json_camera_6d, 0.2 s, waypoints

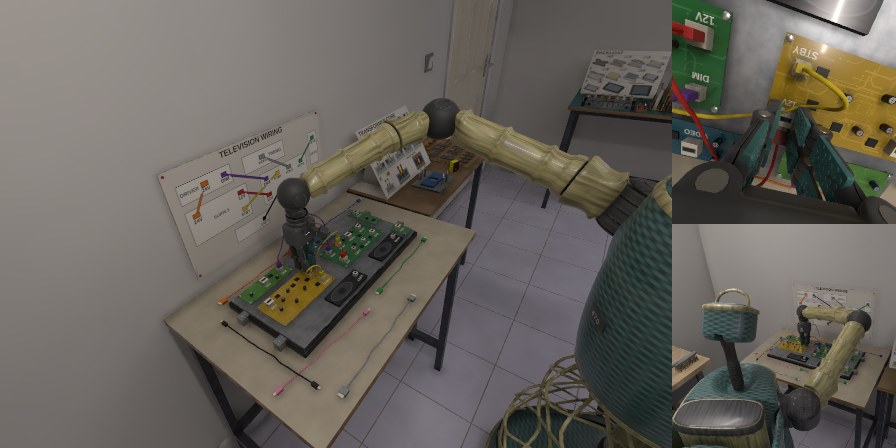R -91 115 1009, 8 83 55, -60 48 -64, 17. Base. Camera 718, -7 -83 -55
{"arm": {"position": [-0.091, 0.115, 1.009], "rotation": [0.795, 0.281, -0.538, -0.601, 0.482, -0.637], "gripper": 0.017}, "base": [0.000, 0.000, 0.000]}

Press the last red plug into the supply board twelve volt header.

{"arm": {"position": [-0.084, 0.113, 1.001], "rotation": [0.801, 0.273, -0.532, -0.592, 0.485, -0.643], "gripper": 0.014}, "base": [0.000, 0.000, 0.000]}
